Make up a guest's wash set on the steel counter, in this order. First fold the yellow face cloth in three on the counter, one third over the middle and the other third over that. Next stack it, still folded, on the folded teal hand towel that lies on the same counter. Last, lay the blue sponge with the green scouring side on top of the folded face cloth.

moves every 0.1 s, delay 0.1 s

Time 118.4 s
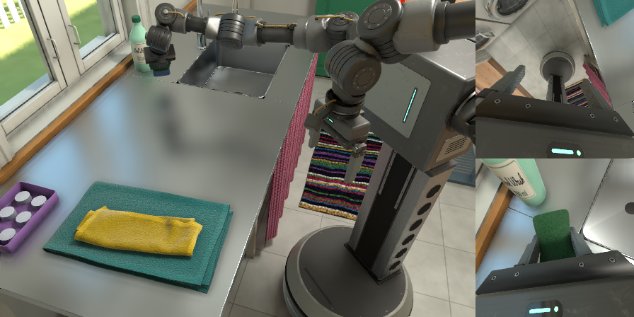C542 R425685590482579558595501530055e498638563 L550635395500600500455500589110e607543368

R503496487500497499500e503534488
R503496486500496499500e502528486
R501494474500493500500e501532474
R501493461500490500500e503542463
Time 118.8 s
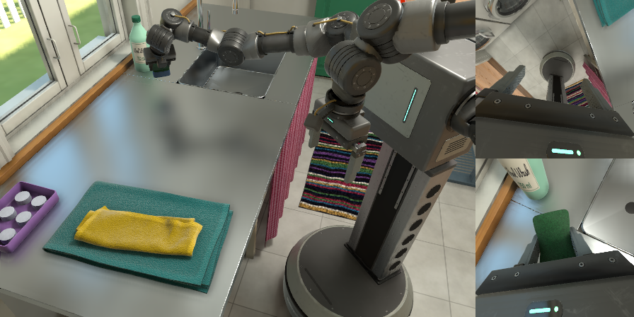C542 R425684585479580557594500534055e499650559 L550635394500600500455500589110e607543368

R503492449501488500500e510552459
R504491442501486500500e515550466
R504490438500485500500e516541473
R503490437500484500500e513529479
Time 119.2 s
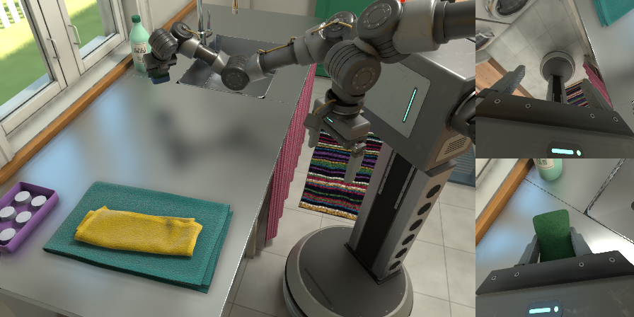C542 R426680563469580552586500551055e504670543 L549635394500600500455500589110e607543368

R502490437500484500500e509521483
R501491437500484500500e506514485
R501491436500484500500e504509486
R502492437500484501500e502506485
